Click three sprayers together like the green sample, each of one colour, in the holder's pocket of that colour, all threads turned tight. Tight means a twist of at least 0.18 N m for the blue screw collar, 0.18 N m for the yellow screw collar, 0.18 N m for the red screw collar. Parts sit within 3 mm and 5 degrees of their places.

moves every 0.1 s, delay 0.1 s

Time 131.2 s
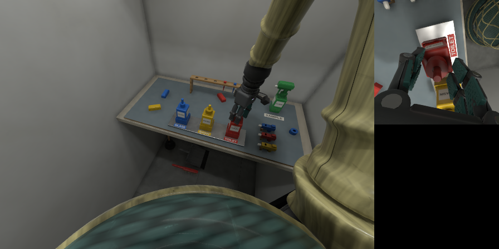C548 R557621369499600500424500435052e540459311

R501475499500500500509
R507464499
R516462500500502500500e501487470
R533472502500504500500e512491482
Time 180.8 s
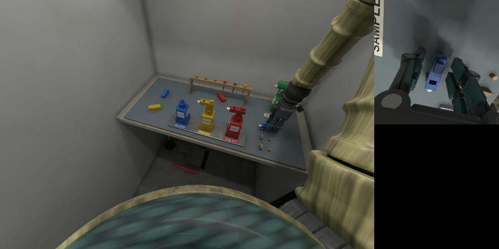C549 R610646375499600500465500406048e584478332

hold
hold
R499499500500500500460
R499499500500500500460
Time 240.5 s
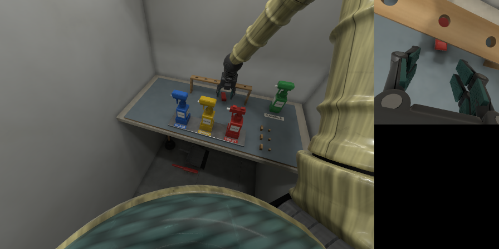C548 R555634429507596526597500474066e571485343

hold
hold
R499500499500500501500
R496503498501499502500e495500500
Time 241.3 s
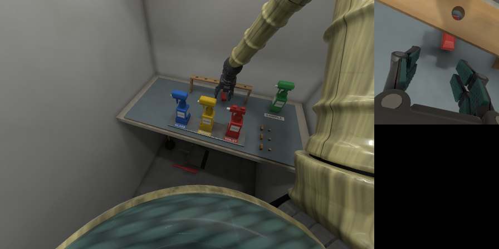C548 R551637428502595530598505478066e567484343

R493509498509495503500e473499503
R495507499511495502500
R499504501512496500500e469500502
R504501501513497498500e468501501
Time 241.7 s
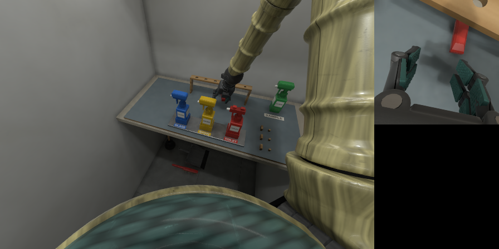C548 R549641427496590543599511487066e556484344

R509497503514498496500e468501501
R512494504514499494500e471502500
R513492503513499493500e474502500
R513492502511500493500e477502500
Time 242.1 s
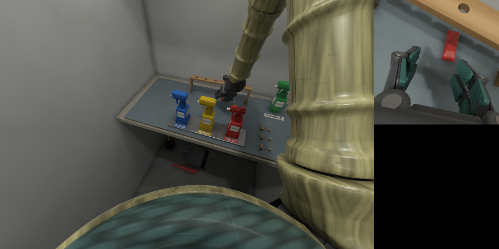C548 R553639429500580560599506492066e543484345

R511492501509500495500e482502500
R507495500506500496500e487502500
R503498500e493501500
hold
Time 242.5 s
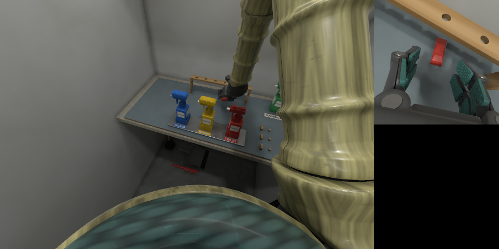C548 R557637429505572569600500492066e536485345

hold
hold
R501506509500500500488
R503513519
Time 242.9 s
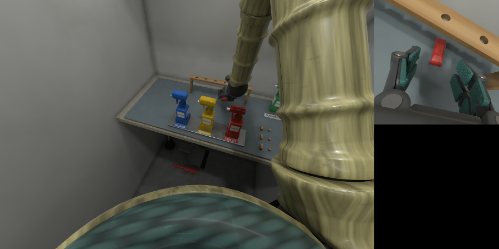C548 R557637430505572569600500492066e536485345

R504520524
R503522524
R501517518
R500510511
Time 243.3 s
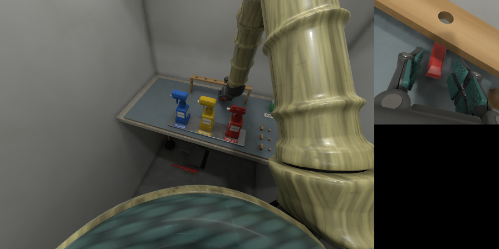C549 R559645440505572569600500492054e537494352

R500505504
hold
hold
R500499500501499500460
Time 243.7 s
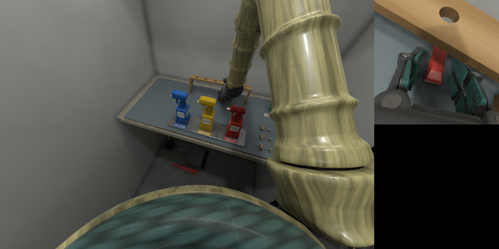C548 R559648442505572569600500492054e538497355

R500499500500499500460
R500500500500500500460
R500500500500501500466
hold
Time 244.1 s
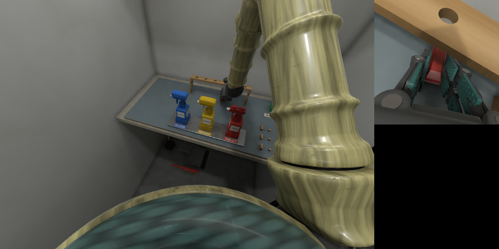C548 R559647442505572569600500493028e538497355

hold
R499493493
R499485485
R498477479500499500500
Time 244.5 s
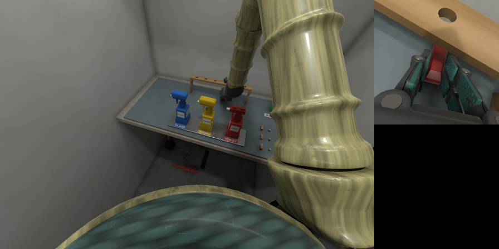C549 R559646440505572569600500492028e538496353

R498475476500498500500
R500480475499493500500
R502487474498486500500e542479483
R504494476499479501500e555487488
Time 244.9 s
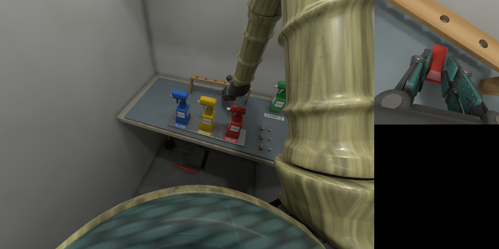C548 R559637429500572569600500500028e542486346

R505500478499475501500e570495491
R505506479500474501500
R505508481501475501500
R504513484501479501500
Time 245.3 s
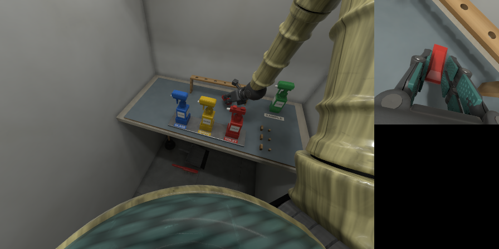C548 R560637420476573564594500535028e568482341

R502517490501487501500
R500516496
R499508499500499500500
hold
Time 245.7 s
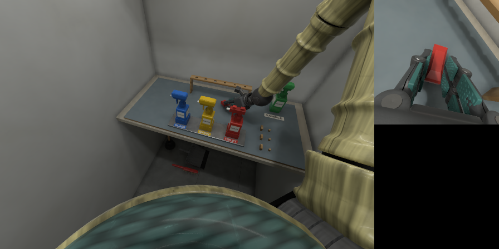C549 R561644416465572560587501549028e587489341

hold
hold
hold
hold
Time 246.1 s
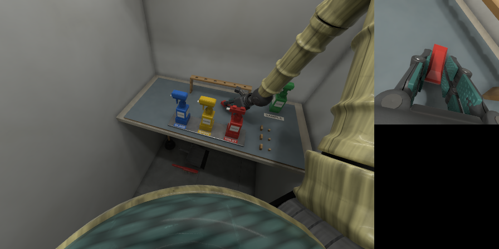C549 R561644416465572560587500549028e587489341

R499499501
hold
hold
hold
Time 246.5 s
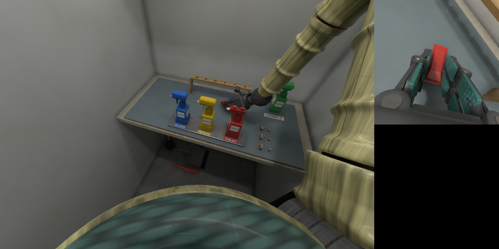C548 R561644416465572560587500549028e587489342

R500505499
R500509499500499500500
R500509500
R500506500
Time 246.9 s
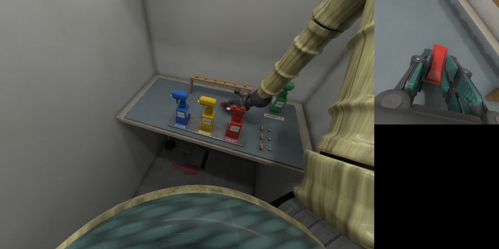C549 R561646416465572560587500550028e587491343

hold
R499500499500500500517
hold
hold
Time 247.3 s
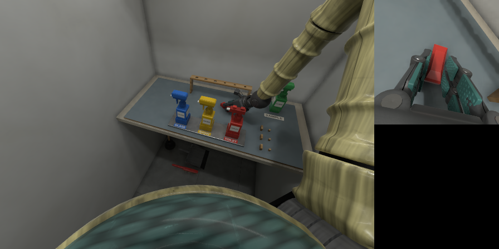C548 R561647416465572560586500550034e587492344

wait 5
R500499499
hold
hold
hold
R500488500
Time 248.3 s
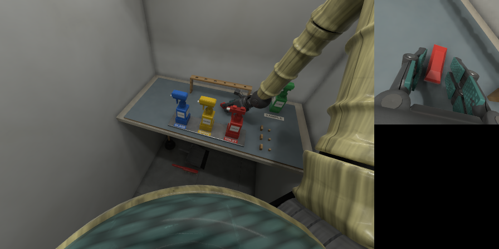C548 R561647416465572560586501550045e587492344

R499478500500500499511
R499477500496500497500
R497485501492500495500
R497492503489500493500e508492488
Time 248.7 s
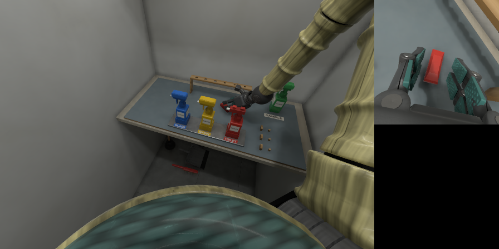C548 R561641416466574558586500550057e589486339

R498496504487500492500e527501488
R499496504486501492500e551514486
R500496503487501492500
R500496504485500491500e534520498
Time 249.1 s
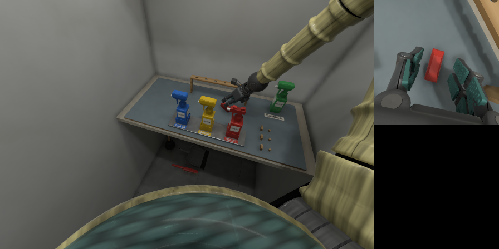C549 R561638417474585546587500550056e600487333

R497495505479500488500e505514510
R495494505475500486500e471504522
R494495504478500487500e455498525
R494498503484500491500e462501522
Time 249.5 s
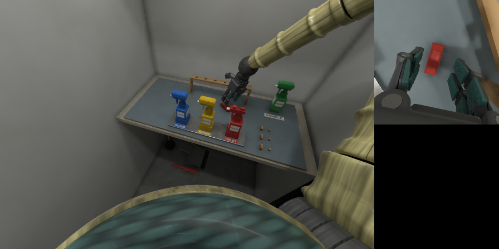C549 R560636419491598516587500549056e602492336

R498501501491500495500e479504514
R500501500496500498500
hold
hold
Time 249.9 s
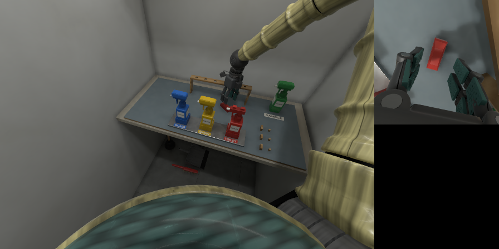C549 R559636420500600500587500549056e592493343

hold
R499510500
R499522501501501500500
R499530501
